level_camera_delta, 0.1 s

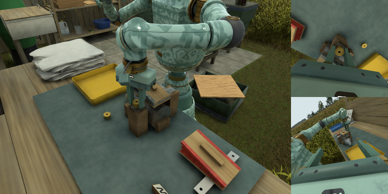R -164 161 975, 39 21 -90, -92 13 -37, 110. L -30 362 446, -1 100 -1, -88 0 48, 27. Base. Camera 1397, 0 61 79, 100 0 0

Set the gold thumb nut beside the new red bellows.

R500500500 L501501501501443500489 B500500500
